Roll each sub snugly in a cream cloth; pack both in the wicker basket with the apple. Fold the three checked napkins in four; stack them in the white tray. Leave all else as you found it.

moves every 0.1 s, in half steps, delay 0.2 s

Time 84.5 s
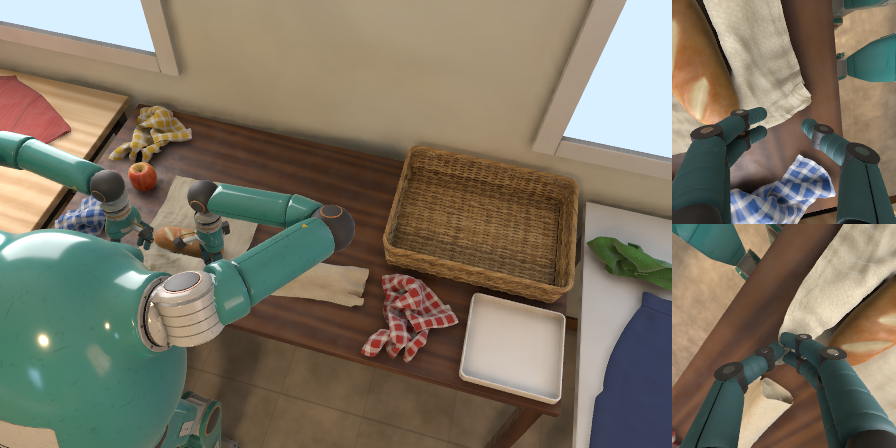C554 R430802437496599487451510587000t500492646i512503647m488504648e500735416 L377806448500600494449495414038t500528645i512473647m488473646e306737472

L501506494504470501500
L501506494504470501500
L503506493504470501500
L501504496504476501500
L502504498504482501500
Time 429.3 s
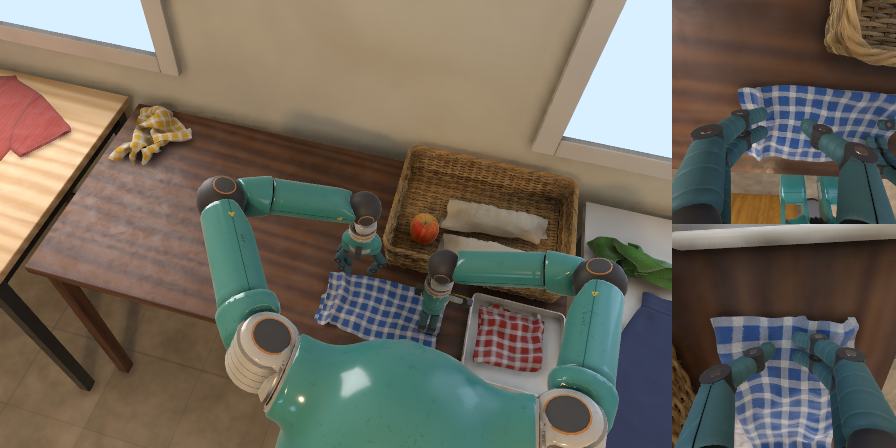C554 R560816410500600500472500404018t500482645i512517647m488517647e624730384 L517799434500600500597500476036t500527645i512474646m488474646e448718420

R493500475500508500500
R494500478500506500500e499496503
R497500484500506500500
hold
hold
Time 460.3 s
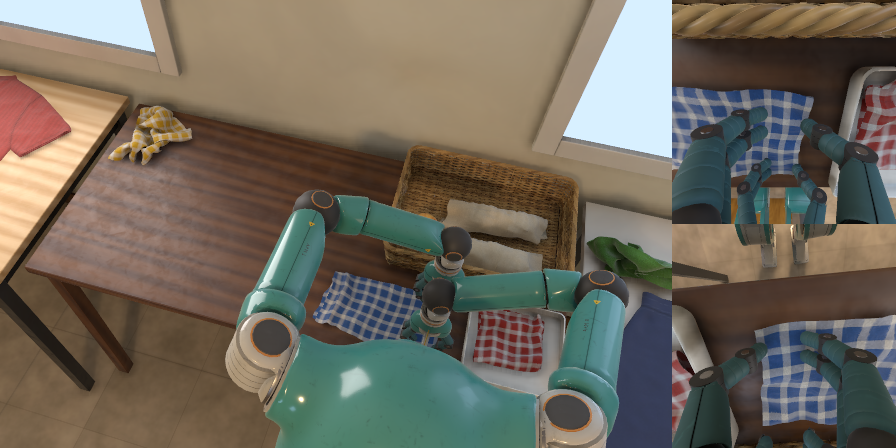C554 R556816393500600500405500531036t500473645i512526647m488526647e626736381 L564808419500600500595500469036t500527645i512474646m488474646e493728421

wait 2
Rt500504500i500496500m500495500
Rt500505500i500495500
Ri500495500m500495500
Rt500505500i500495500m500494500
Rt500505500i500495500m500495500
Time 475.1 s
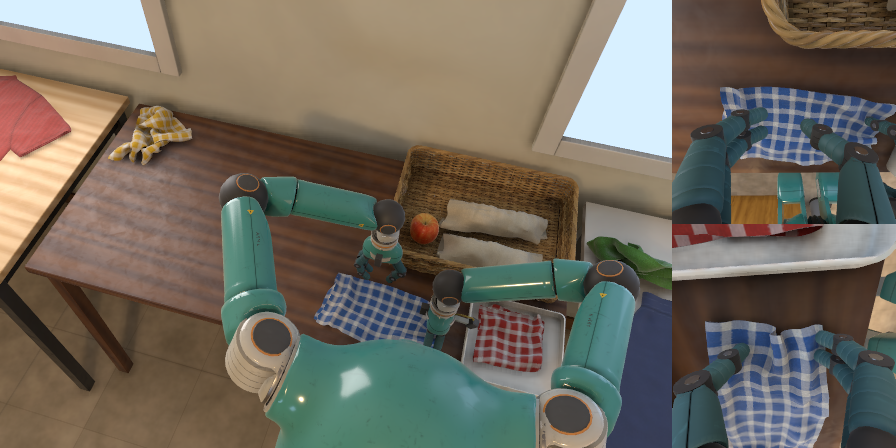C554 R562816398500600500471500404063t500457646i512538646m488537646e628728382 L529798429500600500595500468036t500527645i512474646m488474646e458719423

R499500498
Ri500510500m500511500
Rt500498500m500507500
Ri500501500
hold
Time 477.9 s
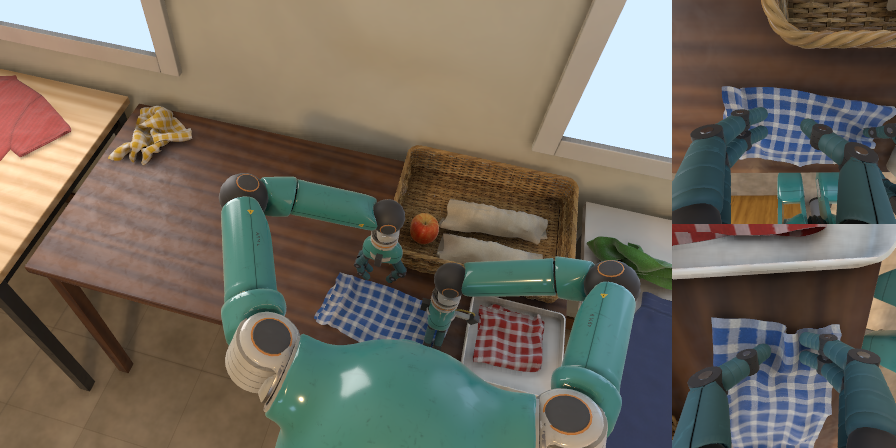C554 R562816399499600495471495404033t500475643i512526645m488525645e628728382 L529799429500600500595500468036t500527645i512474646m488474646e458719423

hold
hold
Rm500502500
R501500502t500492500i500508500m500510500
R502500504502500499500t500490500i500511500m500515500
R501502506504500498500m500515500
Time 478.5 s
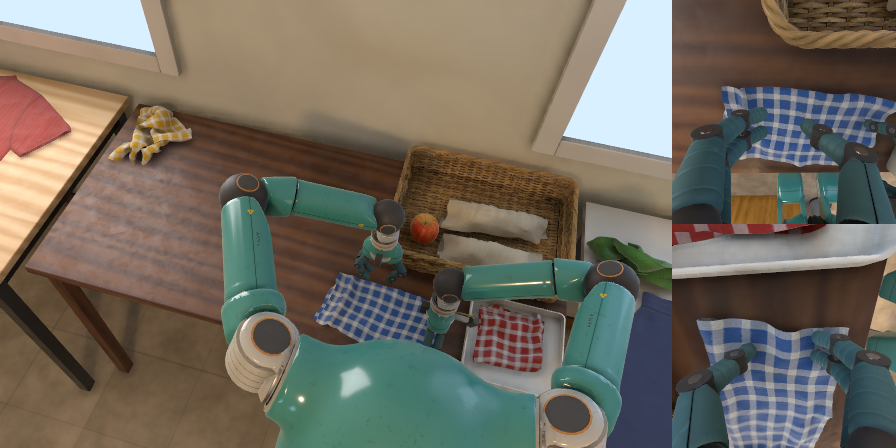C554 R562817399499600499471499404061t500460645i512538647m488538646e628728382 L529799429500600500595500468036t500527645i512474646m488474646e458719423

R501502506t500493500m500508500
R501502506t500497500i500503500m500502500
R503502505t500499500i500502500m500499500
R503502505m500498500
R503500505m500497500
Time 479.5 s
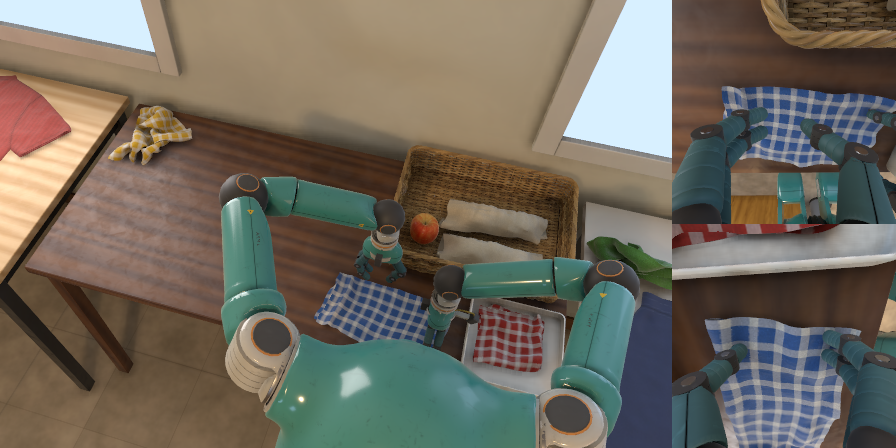C554 R563816401500600500471500404083t500450645i512550646m488550646e628728382 L529799429500600500595500468036t500527645i512474646m488474646e458719423

hold
Rt500501500
Rt500501500i500498500m500498500
R501494502t500513499i500488500m500488500
R501486502t500525496i500479498m500479498 L502500499
R498472501500506500500t500533491i500473495m500473496 L508500498
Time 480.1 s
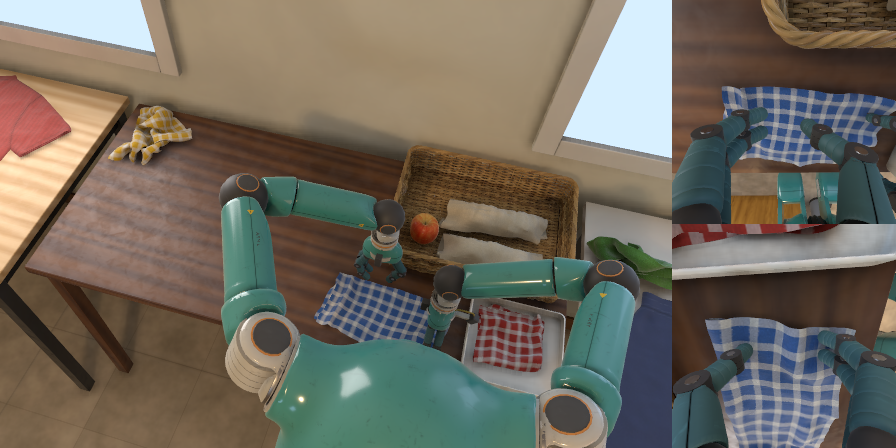C554 R563816401500600500471500404072t500456645i512545646m488546646e628728382 L529798429500600500595500468036t500527645i512474646m488474646e458719423

R498462496500516500500t500530490i500474494m500474494 L514500496
R497458495500522500500t500495504i500500502m500500502 L518500496
R495462494500526500500t500485507i500507504m500505503 L521500497
R495474494498528501500 L524500495
R495486494498528501500m500503501 L522500494
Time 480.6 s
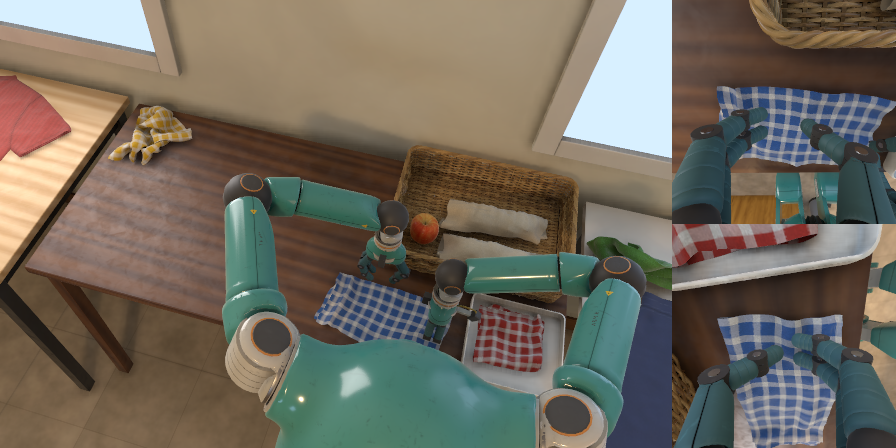C554 R562809401500600501462501407009t500490638i512516642m488517643e630724382 L531799428500600500595500468036t500527645i512474646m488474646e460719423

R498496496500518500500 L514500496
hold
hold
R500502500 L500502500
R500504500 L500504500
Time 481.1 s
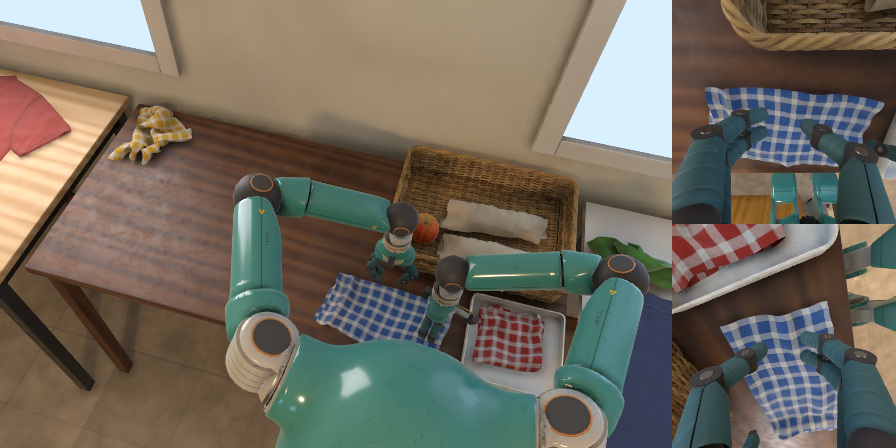C554 R561805400500600500446500416036t500473645i512526647m488526646e630723382 L536798427500600500595500468036t500527645i512474646m488474646e464720424

hold
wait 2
R500502500 L500502500
R500504500 L500504500
hold
hold
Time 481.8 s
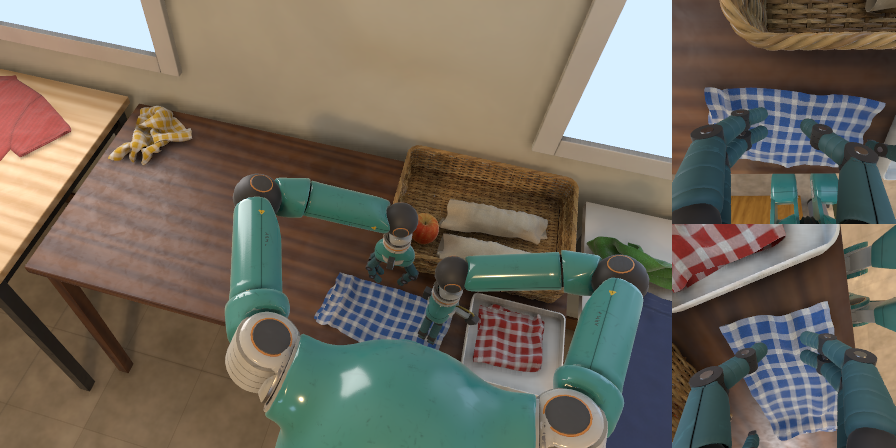C554 R561806400500600500446500416036t500473645i512526647m488526646e630723382 L536799427500600500595500468036t500527645i512474646m488474646e464720424

hold
R500502500 L500502500
R500504500 L500504500
hold
hold
hold
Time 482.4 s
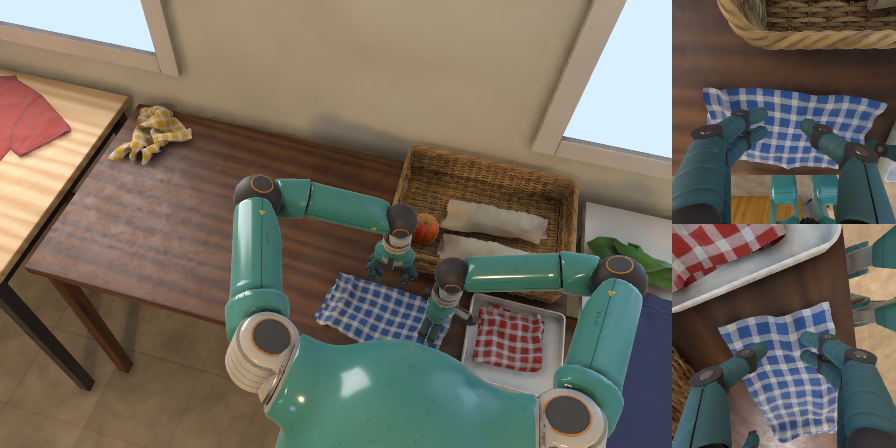C554 R561807400500600500446500416036t500473645i512526647m488526646e630724382 L536800427500600500595500468036t500527645i512474646m488474646e464721424

R499500498500508500500 L505500497
R496500497500516500500 L512500497
R495498494500524500500 L518500496500502500500
R495496494500530500500 L523500493
R495498494500534500500 L525502493500502500500
R495498494500534500500 L525502493
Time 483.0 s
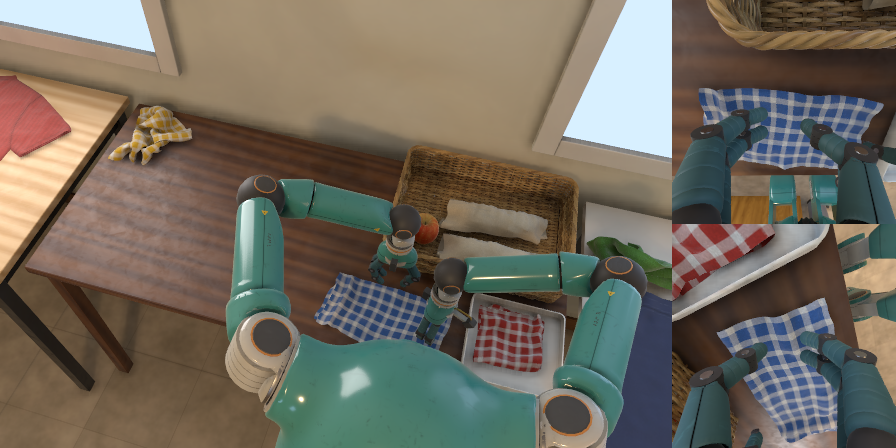C554 R561807399500600500440500420036t500473645i512526647m488526646e630725382 L537800427500600500595500468036t500527645i512474646m488474646e467721424

R495498494500534500500 L525502493500502500500
R495498494500534500500 L525502493
R495500494500536500500 L525502493500502500500
R495500494500536500500 L527502492
R495498494500534500500 L527502492500502500500
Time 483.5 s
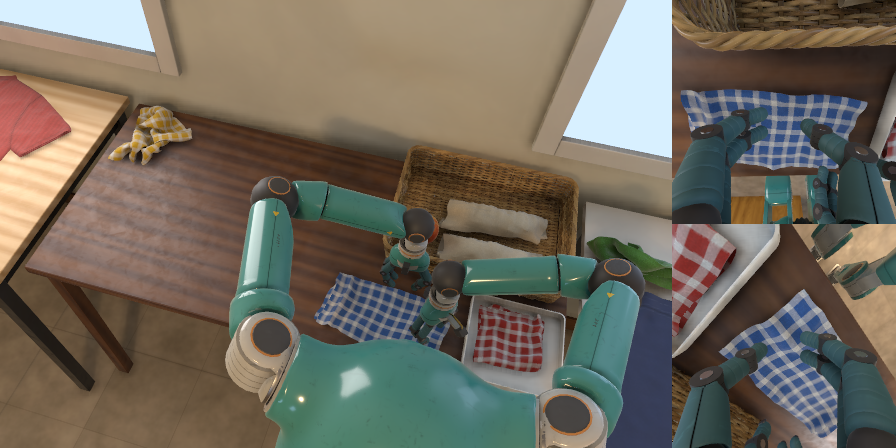C554 R559806398500600501418500443036t500473645i512526647m488526646e629726382 L544800425500600500594500466036t500527645i512474646m488474646e473722424

R497498493500532500500 L527504492
R497500495500534500500e498500501 L525504493500502500500
R496500495498534501500 L527504492
R496500495498534501500 L528504494500502500500
R497500495500534500500 L528504494
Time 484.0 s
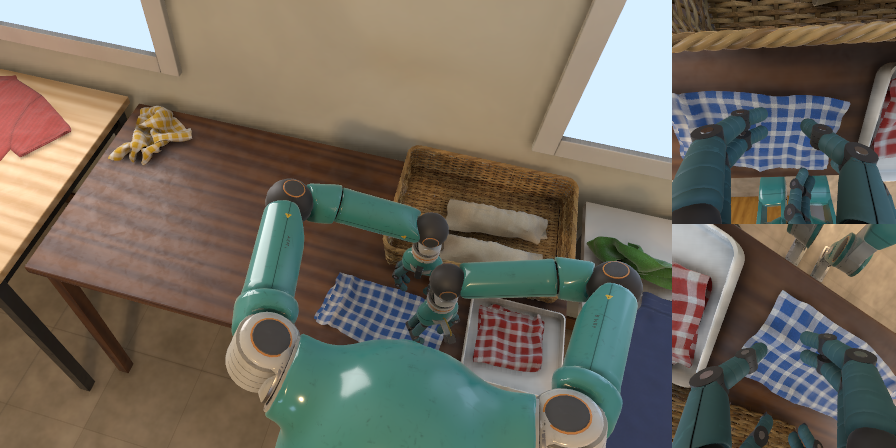C554 R558806396500600501403500475036t500473645i512526647m488526646e629728382 L552801423499600500594500465036t500527645i512474646m488474646e480724424

R497502495500534500500 L530506493500502500500
R497504495500534500500 L531512490500504500500
R497508495500534500500 L533520487
R497514493501534502500 L536528488502502499500
R497518493501532502500 L533532489503502501500
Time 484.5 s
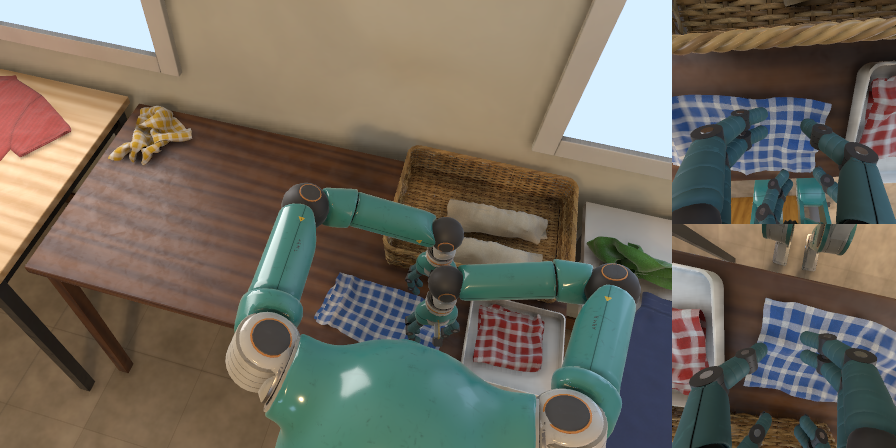C554 R557806394500600500400500507036t500473645i512526647m488526646e629730381 L560803421499600500593501463036t500527645i512474646m488474646e488726422

R497520495501532502500 L526532490501504502500
R499520498501526502500 L518530492
R499522498501520502500 L509528496
R499522498 L502524499
R500522500 L500520500
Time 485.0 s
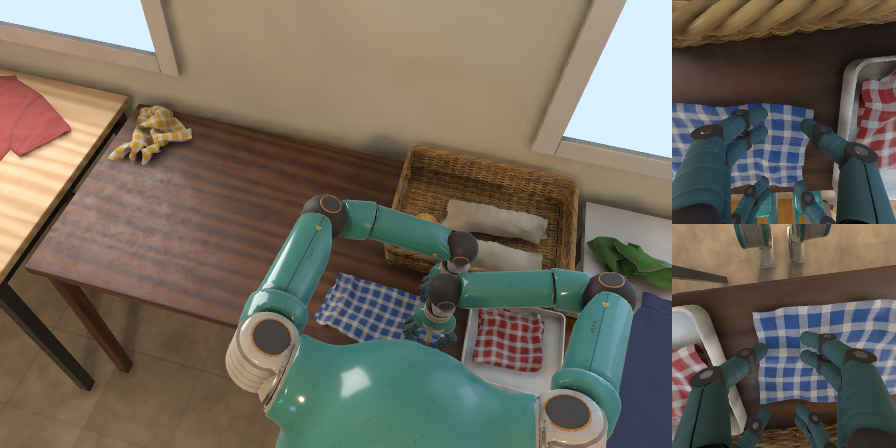C554 R557811393498600501406498535036t500473645i512526647m488526646e629736380 L567811418498600500592502460036t500527645i512474646m488474646e497731419

R501518502 L500518500
R500514500 L500516500
R500510500 L500510500
R500506500 L500506500
R500504500
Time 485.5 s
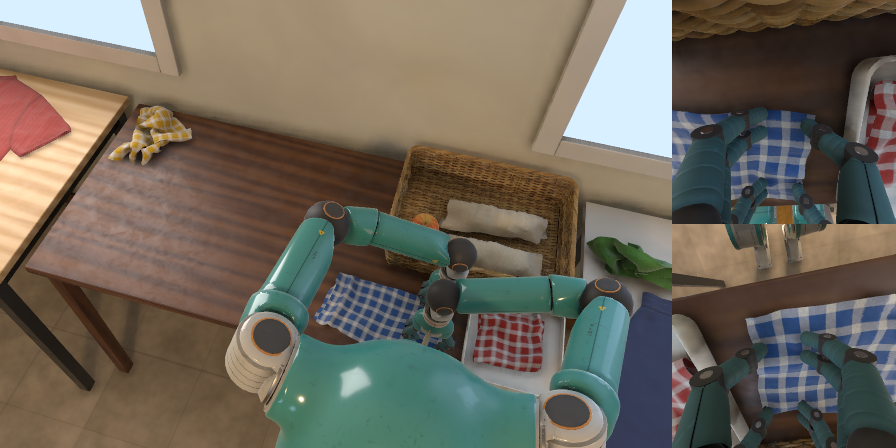C554 R557816393498600501408498540036t500473645i512526647m488526646e629739379 L568817418498600500592502460036t500527645i512474646m488474646e498734418

L500502500501500502500
hold
hold
hold
R500504500
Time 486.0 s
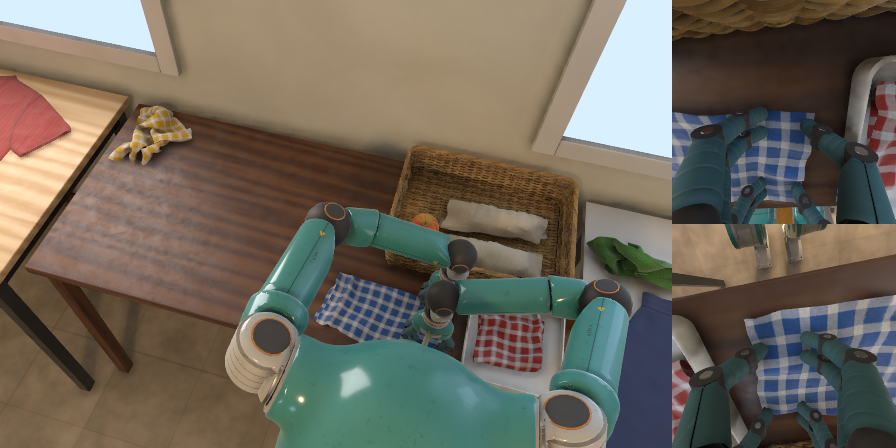C554 R557817393498600501408498539036t500473645i512526647m488526646e629740379 L568817418498600501592502460036t500527645i512474646m488474646e499734418

Lt500501501
hold
Rt500500501
Lt500502501
Rt500503500i500496500m500497500 Lt500496500i500504500m500504500
Rt500505500i500495500m500496500 Lt500495500i500505500m500505500
Lt500495500
Rt500505500i500495500m500496500 L498504501t500495500i500505500m500505500
Rt500505500i500495500m500496500 Lt500495500i500505500m500505500
Ri500495500m500496500 Lt500495500i500505500m500505500
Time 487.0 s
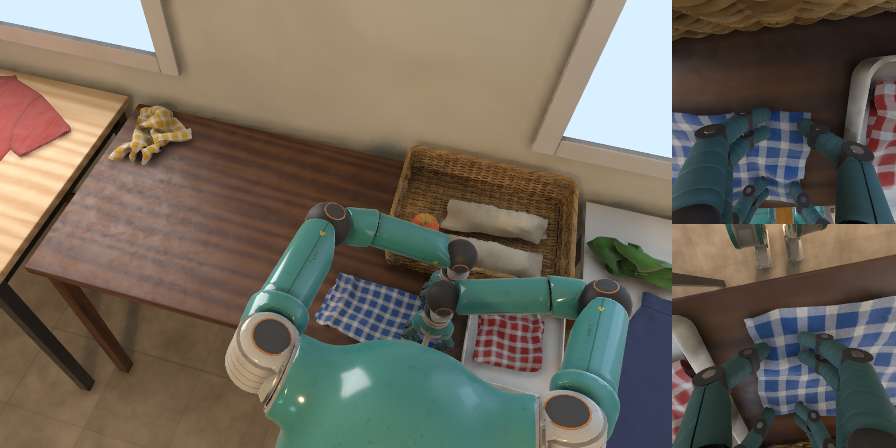C554 R557817393498600501408498539029t500476645i512522647m488523646e629740379 L568817418498600501592502460028t500523645i512478646m488478646e499734418

Rt500504500i500495500m500496500 Lt500495500i500505500m500505500
Rt500504500i500495500m500496500 Lt500495500i500505500m500505500
Rt500504500i500495500m500496500 Lt500496500i500505500m500505500
Rt500504500i500495500m500496500 Lt500496500i500505500m500505500
R502504499t500504500i500495500m500496500 Lt500496500i500505500m500505500
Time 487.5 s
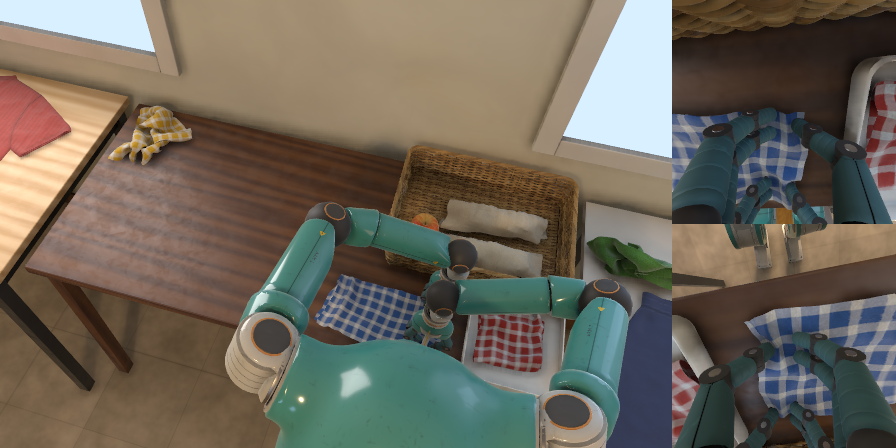C554 R557817393498600501408498539018t500482645i512516647m488517646e629740379 L568817418498600501592502460014t500516645i512485647m488485647e499734418

Rt500504500i500495500m500496500 Lt500496500i500505500m500505500
Rt500504500i500495500m500496500 Lt500496501i500505500m500505500
Rt500504500i500495500m500496500 Lt500496501i500505500m500505500
Rt500504500i500495500m500496500 Lt500496501i500506500m500506500
Rt500504500i500494500m500496500 Lt500495500i500506500m500506500
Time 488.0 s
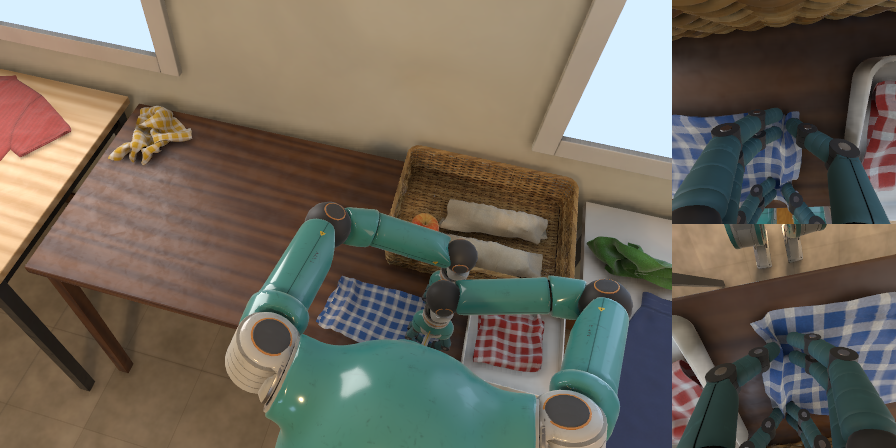C554 R557817393498600501408498539008t500487645i512511647m488512646e629740379 L568817418498600501592502460004t500511645i512490647m488490647e499734418

Rt500505500m500496500 Lt500500499i500507499m500508499
Rt500501500i500499499m500495500 Lt500495498i500505498m500506498
Rm500495500 Lt500491496i500507496m500508496
Rt500500499m500494500 Lt500489496i500507496m500508496
Rm500494500
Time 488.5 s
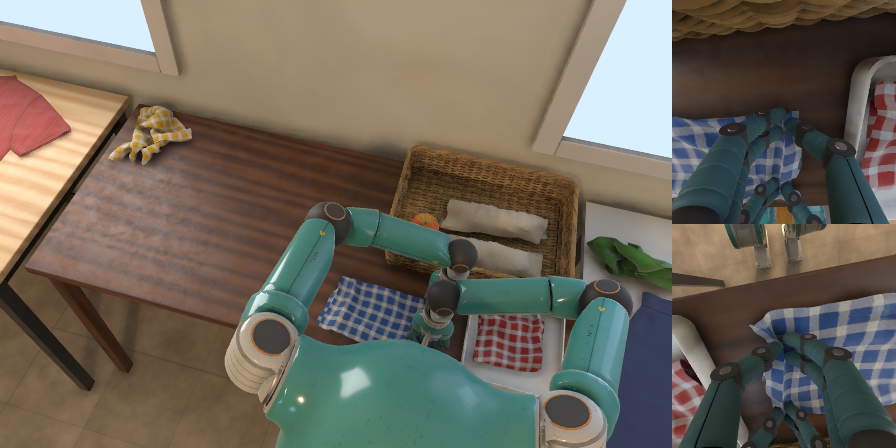C554 R557816393498600501408498539001t500489646i512507647m488507647e629740379 L568817418498600501592502460000t500510646i512495648m488493648e499734418

Rt500503499i500498500m500498499
Rt500507498i500496499m500497498
Rt500508497i500495498m500497497
hold
Rm500495498
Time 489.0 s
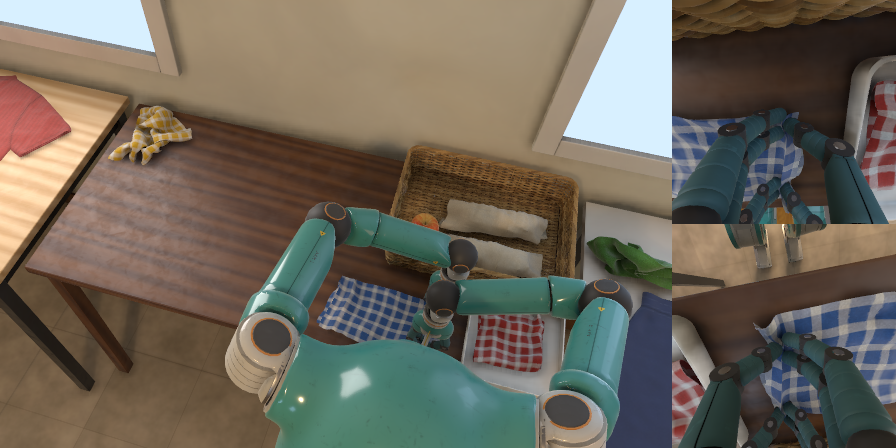C554 R557817393498600502408498539000t500490645i512506646m488504647e629740379 L568817418498600501592502460000t500508646i512494647m488494648e499734418

Rt500506498
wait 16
R500502500497500499500 L498502501
R500500500 L498500501499500498500
R500494500 L498494501
R500490500499500498500 L498488501499500498500
R500486500i500497499 L500484500499500498500
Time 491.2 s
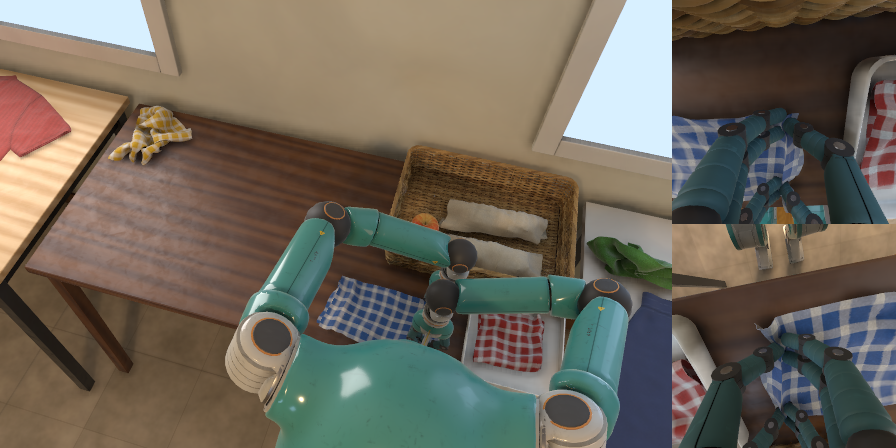C554 R557816393499600500408499539000t500492645i512505646m488505646e629740379 L568817418499600501592501460000t500508646i512495647m488494647e498734418

R500482500499500498500 L500482500499500498500
R498480501 L498480501
R495478503 L495478503
R493474503e493480510 L493474503
R491472504e490478511 L491472504
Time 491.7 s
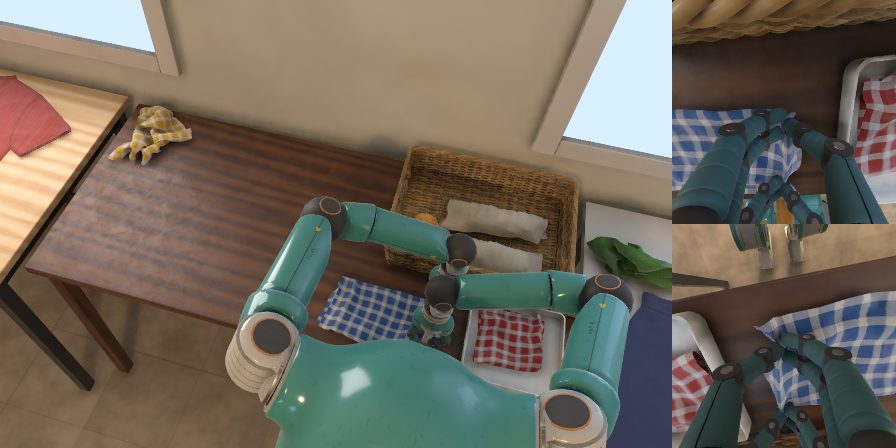C554 R557812393500600500408500539000t500492645i512505646m488504646e628737380 L567812418500600500592500460000t500507646i512495647m488494647e496732420

R491476504 L491476504
R493484503 L493482503
R495492503 L496492502
hold
hold
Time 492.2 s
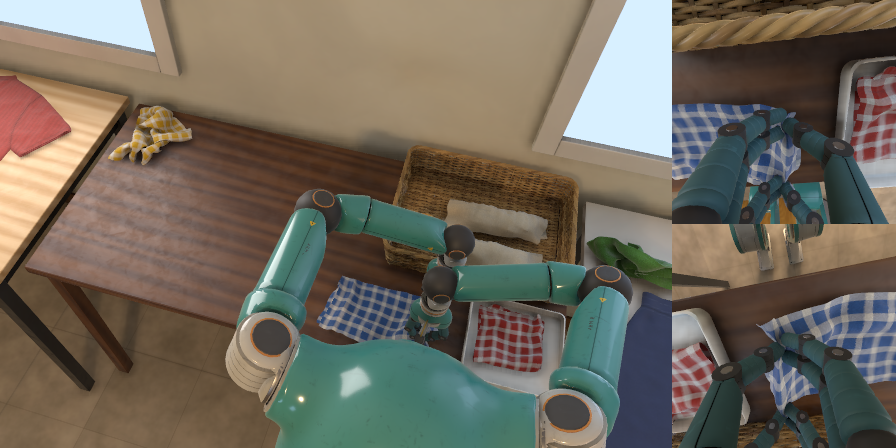C554 R555806394500600500408500539000t500492645i512505646m488504646e627733382 L565806419500600500592500460000t500507646i512495647m488494647e494728421

hold
hold
R495488504 L495488503
R488474508 L488474508
R482458513 L481458516500498500500
R479448516499498498500 L476448515
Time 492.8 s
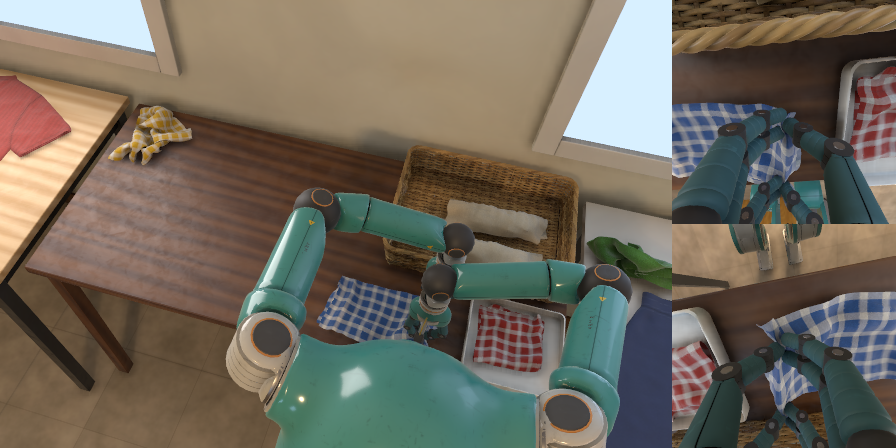C554 R554805394500600500408500539000t500492645i512505646m488504646e627732382 L565805419500600500592500460000t500507646i512495647m488494647e493727421

R477442517 L475440518500498500500
R475442518500498500500 L473442517500496500500
R474442516500498500500 L473442517
R476440515500496500500 L473442517498498501500
R474440514500496500500 L472440515498498501500
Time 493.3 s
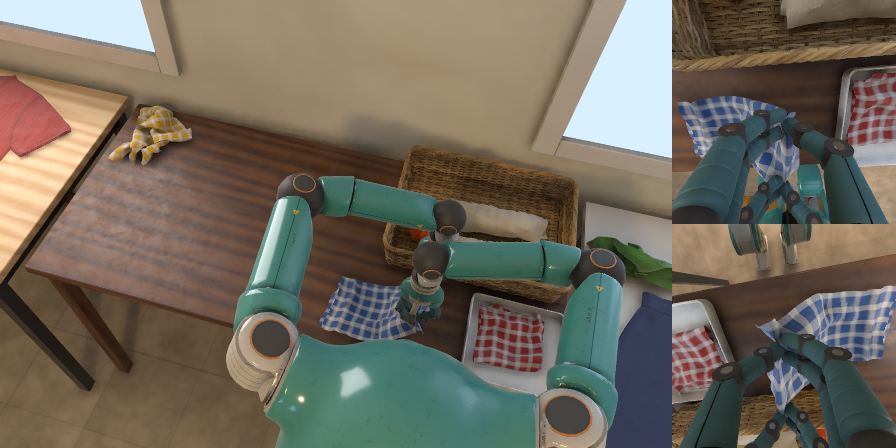C554 R548789399500600500408500538000t500492645i512505646m488504646e622725386 L558789424500600500593500462000t500507646i512495647m488494647e485719423

R474442514500496500500 L469440514500496500500
R471440514500496500500 L466440516500494500500
R469438514500494500500 L464438517500494500500e465458496
R467438515500494500500 L463436515498494501500
R468438513500494500500 L463438515499494503500
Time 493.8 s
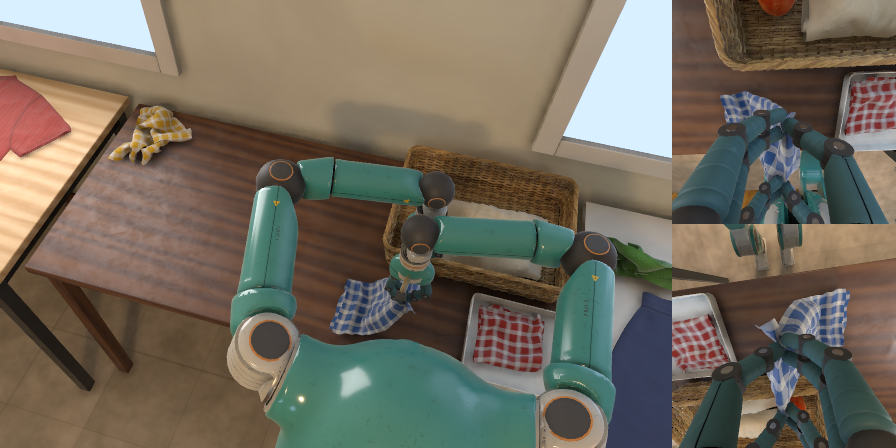C554 R540773402500600500406500534000t500492645i512505646m488504646e615716389 L550773428501600500594500466000t500507646i512495647m488494647e476710424

R472442511500494500500 L465442514501494502500
R476442511502494499500 L469442514500494500500
R482444508500494500500 L476444511500494500500
R490448507500492500500e487464500 L485450507500492500500
R504454505500486500500 L498454501500486500500
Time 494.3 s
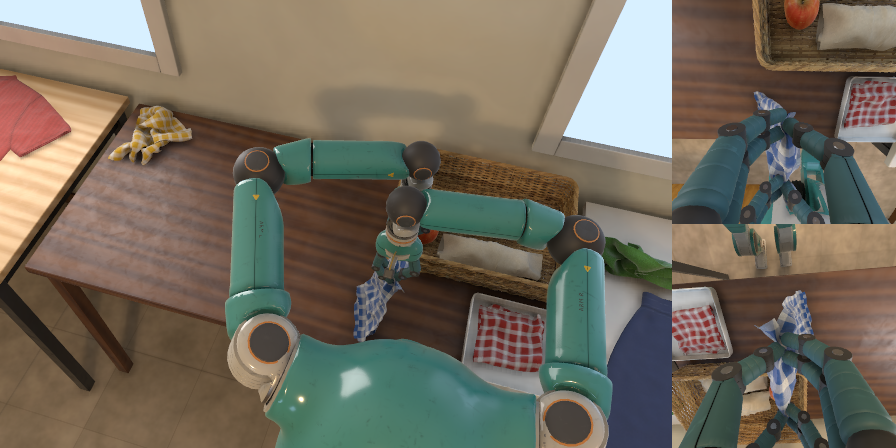C554 R533757405500600500404500529000t500492645i512505646m488504646e606706391 L540756432500600500596500471000t500507646i512495647m488494647e467700422

R520456500500478500500 L510456498498476501500
R540456495500472500500 L520454495501472502500
R557458489500470500500 L529458491501472502500
R566464485500472500500 L534464488500472500500
R570470485500472500500e563478470 L536470488500470500500
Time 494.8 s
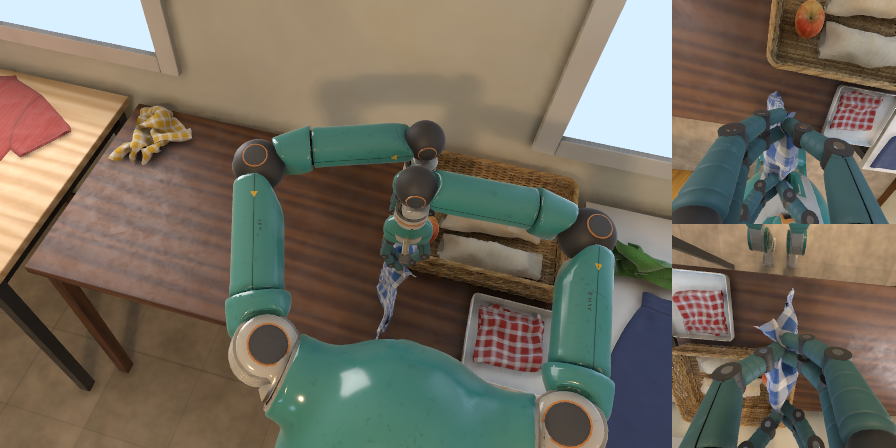C554 R538744405500600500401500511000t500492645i512505646m488504646e608699390 L542744432500600500599500489000t500507646i512495647m488494647e468694421

R568480486499470498500e563472464 L534480488500470500500
R563488488499470498500e555484468 L533488489500470500500
R558494491500472500500e551498472 L532494487502472499500
R557498494500472500500e548508475 L531498486502472499500
R557496494501470497500e545508474 L531494486502470499500
